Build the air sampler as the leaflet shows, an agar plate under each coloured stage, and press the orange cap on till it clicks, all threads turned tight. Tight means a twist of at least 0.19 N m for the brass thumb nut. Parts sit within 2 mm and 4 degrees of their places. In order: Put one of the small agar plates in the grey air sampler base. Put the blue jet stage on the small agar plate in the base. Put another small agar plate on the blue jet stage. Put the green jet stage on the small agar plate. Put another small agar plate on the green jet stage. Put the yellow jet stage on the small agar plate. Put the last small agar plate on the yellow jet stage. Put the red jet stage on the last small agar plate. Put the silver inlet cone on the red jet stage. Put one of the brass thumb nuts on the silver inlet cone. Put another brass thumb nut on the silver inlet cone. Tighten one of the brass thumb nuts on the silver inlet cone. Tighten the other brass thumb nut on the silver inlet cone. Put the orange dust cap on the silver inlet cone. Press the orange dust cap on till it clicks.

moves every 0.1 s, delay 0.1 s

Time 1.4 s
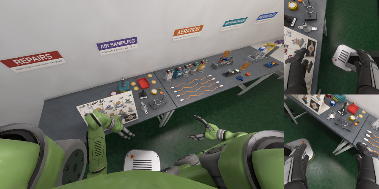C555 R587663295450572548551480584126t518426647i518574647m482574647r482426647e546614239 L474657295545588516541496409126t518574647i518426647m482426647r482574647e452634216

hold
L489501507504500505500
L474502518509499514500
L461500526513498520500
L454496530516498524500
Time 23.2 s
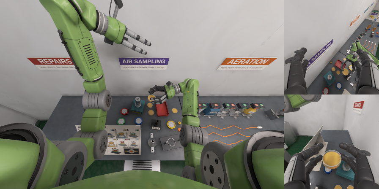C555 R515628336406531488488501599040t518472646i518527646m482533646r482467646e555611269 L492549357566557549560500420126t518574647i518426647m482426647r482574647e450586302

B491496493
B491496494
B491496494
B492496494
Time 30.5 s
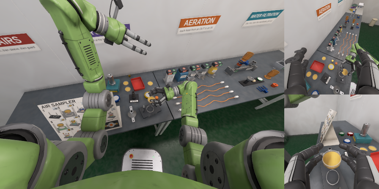C555 R515635336406531488487501599040t518472646i518527646m482533646r482467646e556614268 L492549357566557549560500420126t518574647i518426647m482426647r482574647e450586301

R501542499
R501544499501500500500
R500542499
R500537499
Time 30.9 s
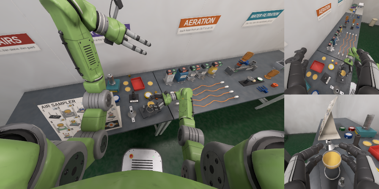C555 R516653336406530488487500599040t518472646i518527646m482533646r482467646e556619270 L492549357566557549560500420126t518574647i518426647m482426647r482574647e450586301

R500530499
R500521499
R500514499
R500507499
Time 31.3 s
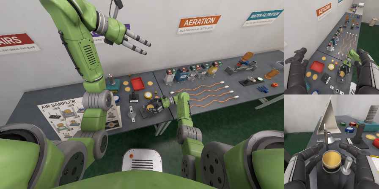C555 R516665336406530488487500599040t518472646i518527646m482533646r482467646e557623272 L492549357566557549560500420126t518574647i518426647m482426647r482574647e450586301

hold
hold
hold
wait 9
R499502499
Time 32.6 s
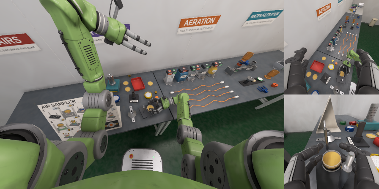C555 R516666336406531488487500599040t518472646i518527646m482533646r482467646e557624272 L492549357566557549560500420126t518574647i518426647m482426647r482574647e450586301

R498504499
R499505498
R500505499
R500504499
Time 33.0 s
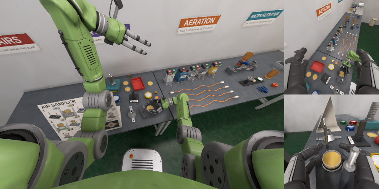C555 R515668336406531488487500599040t518472646i518527646m482533646r482467646e557624272 L492549357566557549560500420126t518574647i518426647m482426647r482574647e450586301

R500503499
hold
R500500499
hold
hold
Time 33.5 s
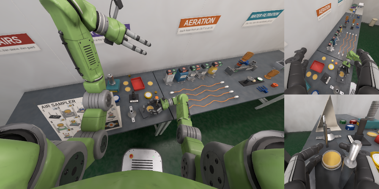C555 R516670336406531488487500599040t518472646i518527646m482533646r482467646e557624273 L492549357566557549560500420126t518574647i518426647m482426647r482574647e450586301

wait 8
Rt500499500i500501500m500496499r500505499
Rt500494500i500506500m500501500r500499500
Rt500489500i500512500m500506500r500494500
Rt500488500i500513500m500508500r500492500
Rm500508500r500492500
Rm500505500r500496500
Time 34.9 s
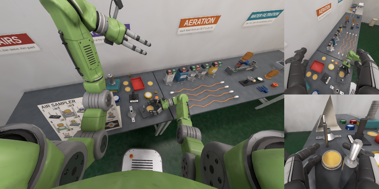C555 R515670336406531488487500599062t518461646i518538646m482539646r482461646e557625272 L492549357566557549560500420126t518574647i518426647m482426647r482574647e450586301

Rm500502500
hold
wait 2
R499493499
R499484499
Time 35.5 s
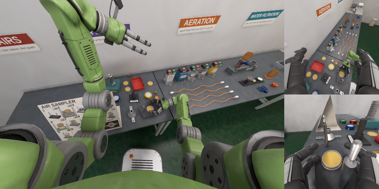C555 R515669336406531488487500599067t518458646i518541646m482542646r482458646e557625272 L492549357566557549560500420126t518574647i518426647m482426647r482574647e450586301

R499474499500502500500
R499465500500504500500t500497500i500503500m500503500r500497500
R495456503500506500500t500492500i500509500m500508500r500492500
R490450507500509500500t500491500i500510500m500509500r500491500
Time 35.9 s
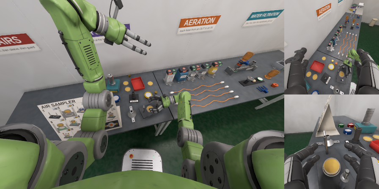C555 R515657336405531492492500600069t518457646i518542646m482543646r482457647e556622268 L492549357566557549560500420126t518574647i518426647m482426647r482574647e450586301

R484449511500513500500r500493500
R480451515501515500500i500504500
R476453518500516500500
R474455521500518499500m500501500e492499489
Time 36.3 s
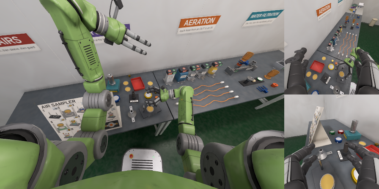C555 R508636343406533511511499599086t518449646i518551646m482550646r482449647e553620261 L492549358566557549560500420126t518574647i518426647m482426647r482574647e450586301

R472458523500519499500
R470459524500519500500
R468460525500519500500
R467463526500518499500
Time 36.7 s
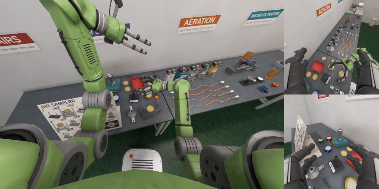C555 R495617354413534535537500593086t518449646i518551646m482551646r482449647e549617257 L492549358566557549560500420126t518574647i518426647m482426647r482574647e450585302

R468466526500516499500
R468468526501515499500
R472472524501512500500
R476478519500508500500
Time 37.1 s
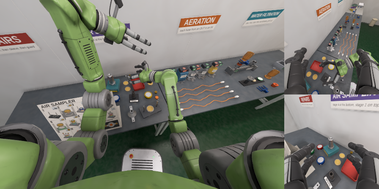C555 R482603366423535554557499582086t518449646i518551646m482551646r482449647e545613262 L492549358566557549560500420126t518574647i518426647m482426647r482574647e451585302

R483485514500506499500
R489490509
R495495504500502500500
hold
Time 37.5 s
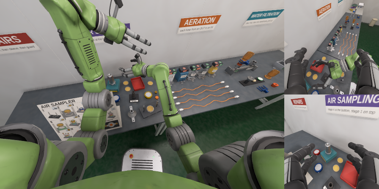C555 R476597372427536559563499578086t518449646i518551646m482551646r482449647e540609268 L492549357566557549560500420126t518574647i518426647m482426647r482574647e451585301

R500500499
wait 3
R501500499
R502500499
hold
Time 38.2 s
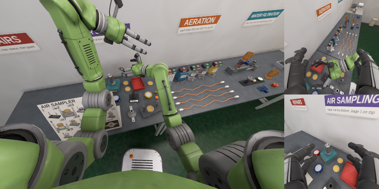C555 R475597372428536559563500577086t518449646i518551646m482551646r482449647e540609268 L492549357566557549560500420126t518574647i518426647m482426647r482574647e451585301

hold
hold
R500499499 B499503500
B496513500
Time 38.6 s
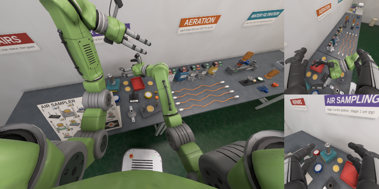C555 R476597372428536559563500577086t518449646i518551646m482551646r482449647e540609268 L492549357566557549560500420126t518574647i518426647m482426647r482574647e451585301

B493528500
B489540499
B487549499
B486552500
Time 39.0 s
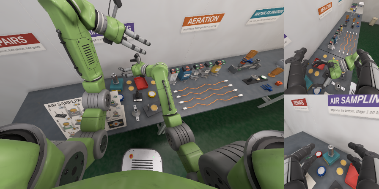C555 R474597372428536559563500578086t518449646i518551646m482551646r482449647e540609269 L491549357565557549560500420126t518574647i518426647m482426647r482574647e450585301

B487550500
B489543500
B492532499
B495518499
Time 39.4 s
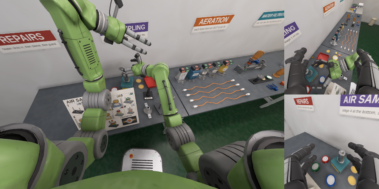C555 R477597372428536559563499577086t518449646i518551646m482551646r482449647e544609270 L492549358566557549560500420126t518574647i518426647m482426647r482574647e455585303

hold
hold
hold
hold
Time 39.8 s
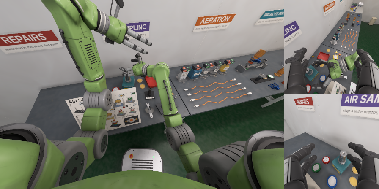C555 R476597372428536559563500577086t518449646i518551646m482551646r482449647e540609269 L493549358566557549560500420126t518574647i518426647m482426647r482574647e451585302

hold
hold
hold
hold
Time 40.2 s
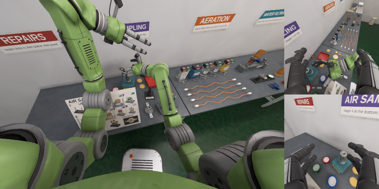C555 R476597372428536559563500577086t518449646i518551646m482551646r482449647e541609269 L492549357566557549560500420126t518574647i518426647m482426647r482574647e451585301

hold
R502506499
R501514499
R500524499
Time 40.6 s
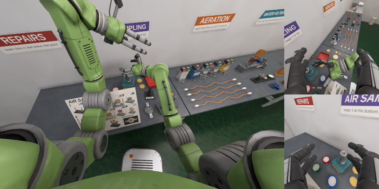C555 R476599372428536559563500577086t518449646i518551646m482551646r482449647e540609268 L492549357566557549560500420126t518574647i518426647m482426647r482574647e450585301

R500533499
R501543499
R501549499
R501554499
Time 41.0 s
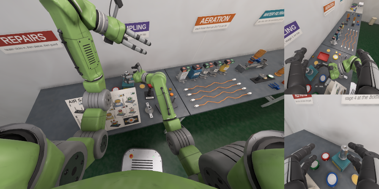C555 R476615372428536559563500577086t518449646i518551646m482551646r482449647e541615265 L492549357566557549560500420126t518574647i518426647m482426647r482574647e451585302

R501555499
R501555499
R500554498500499500500
R500554498
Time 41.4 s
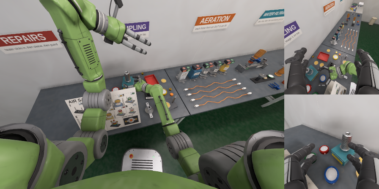C555 R476639372428536559563500578086t518449646i518551646m482551646r482449647e542622261 L492549357566557549560500420126t518574647i518426647m482426647r482574647e451585301

R501551499
R501544499
R501536499
R500526499
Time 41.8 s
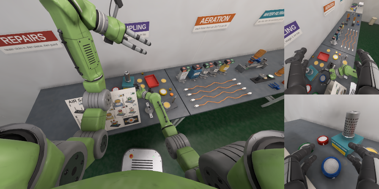C555 R476659372427536558562500578086t518449646i518551646m482551646r482449647e542628261 L492549357566557549560500420126t518574647i518426647m482426647r482574647e451585301

R500518499
R500508499
hold
hold
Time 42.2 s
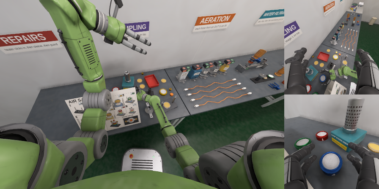C555 R476666372427536558563500578086t518449646i518551646m482551646r482449647e542630262 L492549357566557549560500420126t518574647i518426647m482426647r482574647e451585301

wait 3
R500499499
hold
hold
R499503498
R498507497500501501500
R498511497
R499512498t500503500i500496500m500497500r500503500
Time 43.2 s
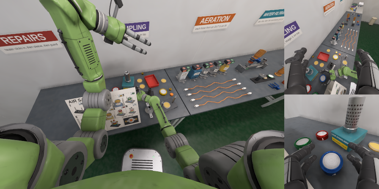C555 R475668372427536559563500578086t518449646i518551646m482551646r482449647e542630262 L492549357566557549560500420126t518574647i518426647m482426647r482574647e451585301

R500511499t500509500i500490500m500491500r500508500
R501507499t500512500i500487500m500488500r500512500
R501503499i500487500m500488500r500512500
Rt500506500i500488500m500488500r500512500
